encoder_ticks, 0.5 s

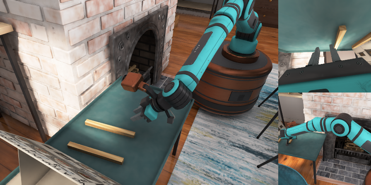R joints 88 60 59 -52 59 92, -49 -1090 519, -67 -23 -71, 43 -90 -11, 33. Base. Camera 344 -1556 1100, -50 62 -60, 76 65 3
3044,2731,2714,1452,2722,3091,33,0,0,2048

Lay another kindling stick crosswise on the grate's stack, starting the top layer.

3030,2799,2592,1473,2735,3127,33,0,0,2048
